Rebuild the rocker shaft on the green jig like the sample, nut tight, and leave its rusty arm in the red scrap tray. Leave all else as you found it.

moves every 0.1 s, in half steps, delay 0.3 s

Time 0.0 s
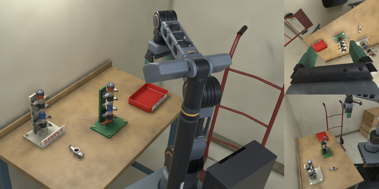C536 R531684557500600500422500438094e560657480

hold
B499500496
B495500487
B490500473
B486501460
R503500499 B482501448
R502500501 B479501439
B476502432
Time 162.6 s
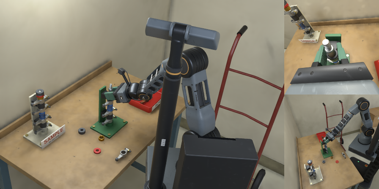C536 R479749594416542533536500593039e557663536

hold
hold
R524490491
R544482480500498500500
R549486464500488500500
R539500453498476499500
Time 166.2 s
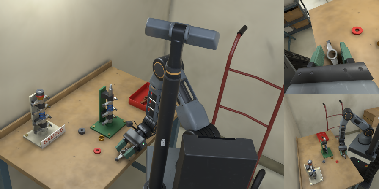C536 R500791541433542439433500574048e541686561

hold
R500500500500500500462
hold
hold
hold
hold
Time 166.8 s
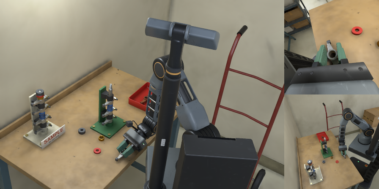C536 R500791541433542439433500574029e541686561

hold
R499472502
R498442508
R492420521
R485412538
R480404551
R479404552
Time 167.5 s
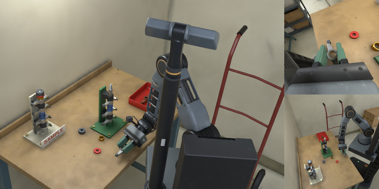C536 R499781544433543439433500574029e546678555

R476404556
R475406558
R476408560
R476408560
R475410562
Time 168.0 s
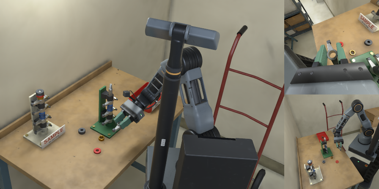C536 R492752560433543439433500574029e556667544

R473414565
R471418569
R470424575
R471444573
R471466569
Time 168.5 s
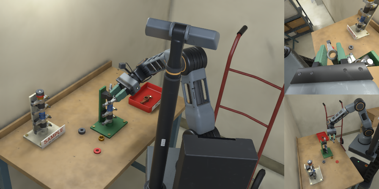C536 R485729577433542439433500574029e558666544

R481498549
R488520528
R496520511
hold
hold
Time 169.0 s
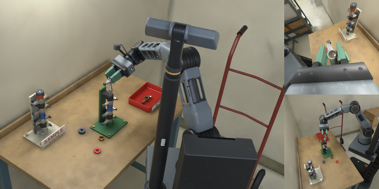C536 R480725590433542439433500574029e554672553

hold
R501520498
R501540498
R500546500
R500540500
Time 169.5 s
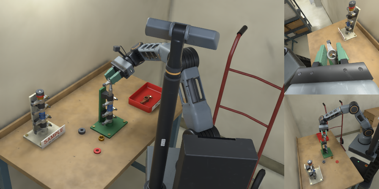C536 R480727590433542439433500574029e553673554

R500540500
R500542500
R500538500
R500526500
R500514500
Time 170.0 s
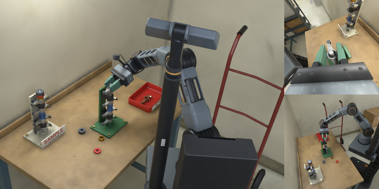C536 R480740591433542439433500574029e551677557

hold
R500502500
hold
R500502500500500500517
hold
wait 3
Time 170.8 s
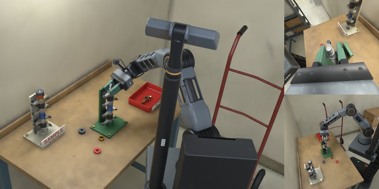C536 R480742591433542439433500574029e550678558

hold
hold
hold
R517488515
R536476526501500498500
R548466517507498492500
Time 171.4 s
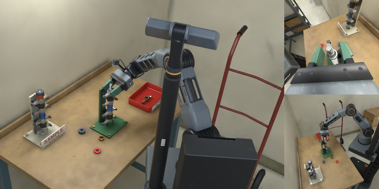C536 R480743591433542439433500574046e550678558

R550462497514496485500
R546466474518494481500
R538476455519492479500
R522496439523492476500
R505518429523492476500
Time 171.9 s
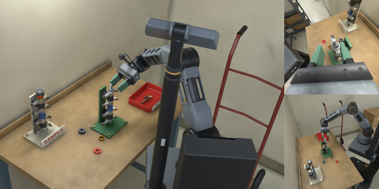C536 R491735592438553442431500573046e557671553

R492536423524490475500
R483548427526490476500
R478556431528492477500
R475560439528492477500
R471566451528492477500
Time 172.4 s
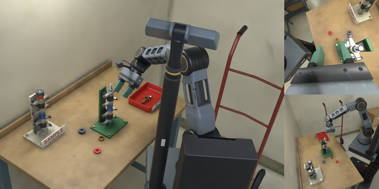C536 R493739575455574451426500568046e559663537

R468572460528492477500
R465578473528492477500
R463580488529492478500
R463580504529492478500
R466580515528492480500
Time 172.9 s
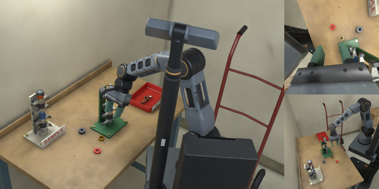C536 R485757561476592470421500562046e551664532

R469576521526492483500
R473568522525494485500
R481556517518496490500
R489544510509498493500
R498524503
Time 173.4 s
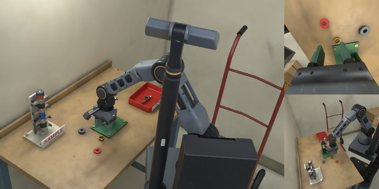C536 R475780564497600496417500556046e533675536

R499508502502500501500
hold
R502498501
R502502501
R501522498
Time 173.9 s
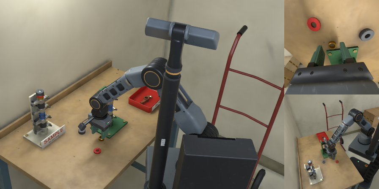C536 R473786565500600500416500555046e529678537

R501544498
R500548500
R500538500
R500518500
R500506500
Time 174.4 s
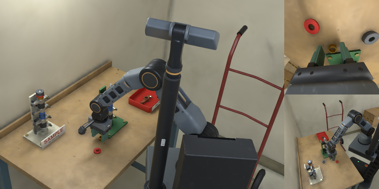C536 R473794565500600500416500555046e526682538

hold
R500500500500500500460
R500498500500500500460
R500498500500500500460
hold
R500500500500500500460
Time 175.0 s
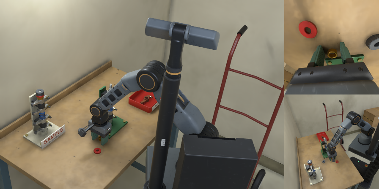C536 R473796565500600500416500555046e525683539

R500500500500500500465
hold
hold
hold
hold
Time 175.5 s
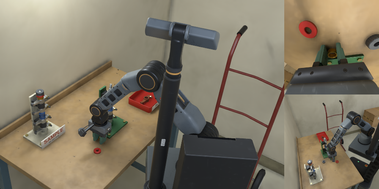C536 R473796565500600500416500555027e525683539

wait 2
R500476500
R500450500
R503424499
R504412500
R505404503
R506398506
R506398510
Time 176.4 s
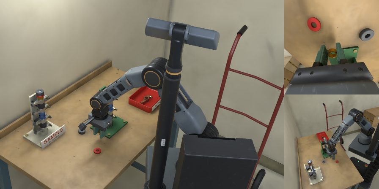C536 R474778565500600500416500555027e532676536

R507400516
R507402523
R508402530
R509404536
R510408543
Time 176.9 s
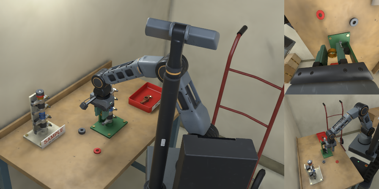C536 R476751569500600500416500555027e543667531

R512414551
R513426556
R513452561
R514482559
R510510543
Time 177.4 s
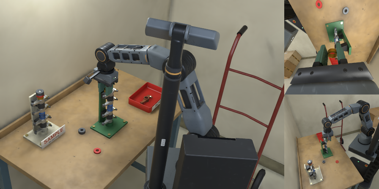C536 R479728582500600500416500555027e548666533

R507524523
R502518508
R501506503
hold
R500500500
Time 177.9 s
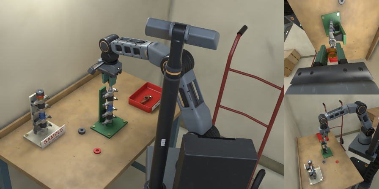C536 R481731590500600500416500555027e546668538

R500502500
R500518500
R500534500
R500542500
R500540500
R501534498
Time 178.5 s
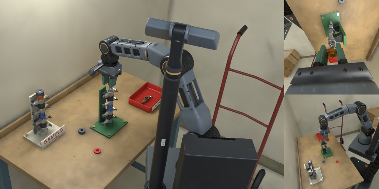C536 R481735590500600500416500555027e546668538

R500524500
R500512500
hold
hold
R500502500498500499517
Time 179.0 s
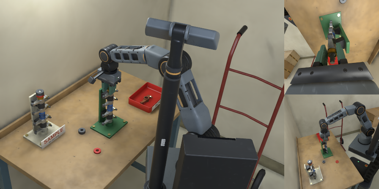C536 R480742590500600500416500555027e544669539

hold
hold
hold
hold
hold
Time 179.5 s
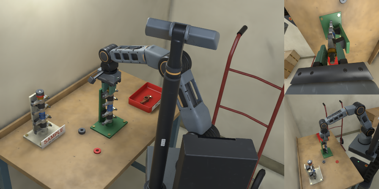C536 R480742590500600500416500555027e544669539

hold
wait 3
R500472500
R500446500
R501438491
R498450480500500500506
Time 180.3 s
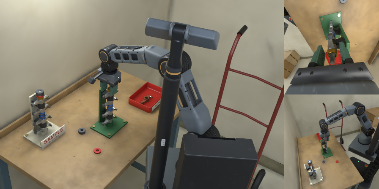C536 R481742590500600499416501555044e545669539

R492484458
R487518439
R486550429
R485572426
R486586429
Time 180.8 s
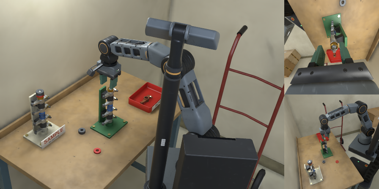C536 R479732584500600500416500555048e547666534

R486590434
R488590437
R490592438
R491594441
R490594446
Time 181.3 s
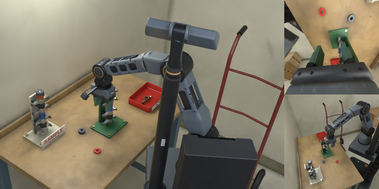C536 R475755563500600500416501555050e543667530

R492588451
R493582456
R497566470
R499546486
R500524496
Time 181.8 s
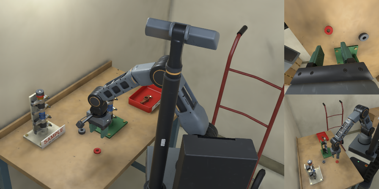C536 R473777550501600500416501555050e532673528

hold
hold
hold
R500522500
R500546500
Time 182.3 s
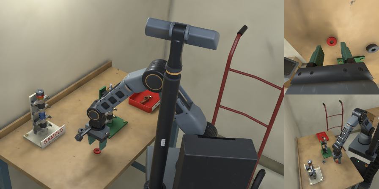C536 R472786547500600500416500555050e529676529

R500550500
R500536500
R500518500
hold
hold
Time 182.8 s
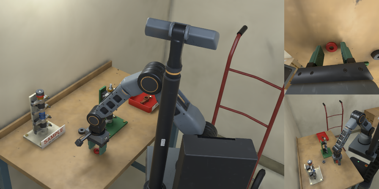C536 R472795547500600499416501555050e524680530

R500500500502500501460
R500500500502500501460
R500500500500500500460
hold
R502500501500500500460
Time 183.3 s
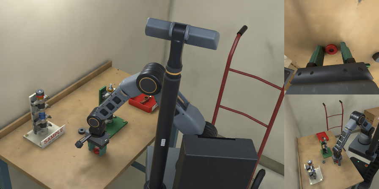C536 R472796547500600500416500555050e524681530

R502500501500500500464
hold
R500500500
hold
hold
R500472500
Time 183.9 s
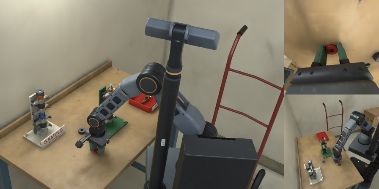C536 R472796547500600500416500555033e524681530

R501444503
R504422514
R507412527
R510404538
R513402545
R511404548
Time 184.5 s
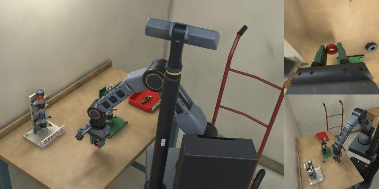C536 R473781550500600500416500555033e532673529

R511406553
R511406555
R512406558
R513410561
R513412565
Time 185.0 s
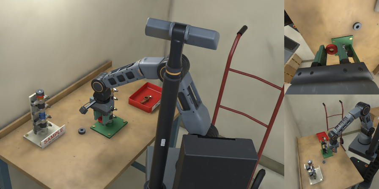C536 R476755563500600500416500555033e544666529

R513418568
R515424574
R515448574
R513472568
R508500549
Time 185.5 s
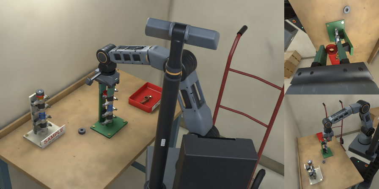C536 R480731581500600500416500555033e548666533

R505520526
R503518511
R501508503
hold
hold
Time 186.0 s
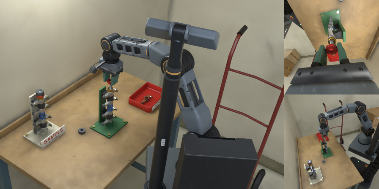C536 R482731593500600500416500555033e546668539

R500512500
R500526500
R500532500
R500528500
R500522500
R500516500
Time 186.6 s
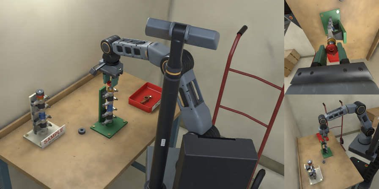C536 R482735593500600500416500555033e546669539

hold
hold
R500502500
hold
R500502500500500500517
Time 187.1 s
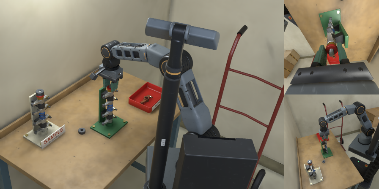C536 R482739593500600500416500555033e545669539

hold
hold
hold
hold
hold
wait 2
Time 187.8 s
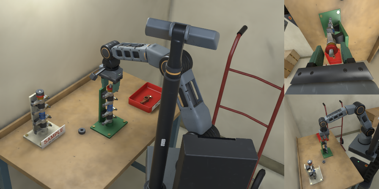C536 R482739593500600500416500555050e545669540

R502474501
R499452497
R488450486
R474464473
R458492461
R444520453
R438550456
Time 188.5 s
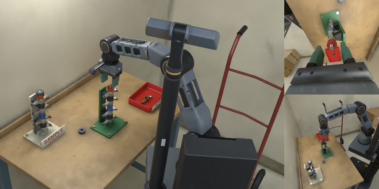C536 R479730590500600500416500555050e546668538

R440572465
R446584473
R450590478
R454594484
R458596489
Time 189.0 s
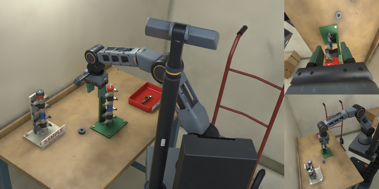C536 R463746579500600500416500555050e535674537

R463600492
R469600498
R477596503
R484586507
R491566507
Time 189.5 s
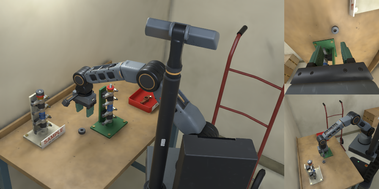C536 R453770576501600500416500555050e523687541

R496546502
R500524500
R500508500
hold
hold
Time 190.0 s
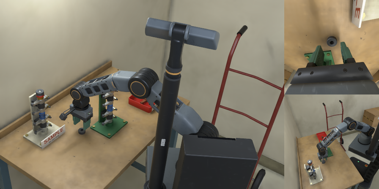C536 R451786577500600500416500555050e517695543

R500524500
R500546500
R500550500
R500536500
R500518500
R500506500
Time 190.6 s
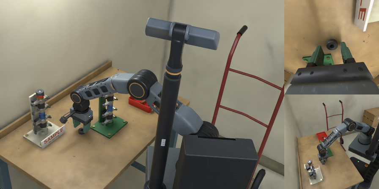C536 R451792577500600500416500555050e515699544

hold
R502500501500500500460
R502500501500500500460
R500500500500500500460
hold
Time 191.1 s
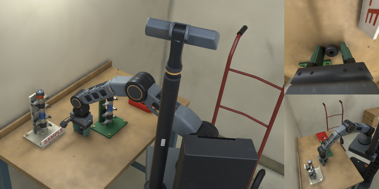C536 R451796577500600500416500555050e515701545

R500500500500500500460
hold
hold
hold
R502474501500498500500
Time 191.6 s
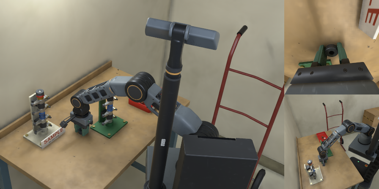C536 R451796577500600500416500555032e515701545

R502446501500494500500
R506422506500480500500
R511416509500464500500
R513414513500452500500
R516420512498448499500
R515424514498446499500
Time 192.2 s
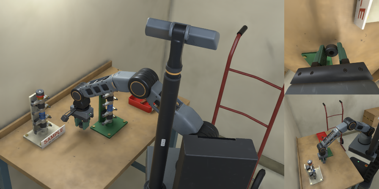C536 R452779579500600500407499537032e519693543

R517424515500446500500
R520424514500446500500
R520424514500446500500
R521424515500446500500
R526424515500444500500
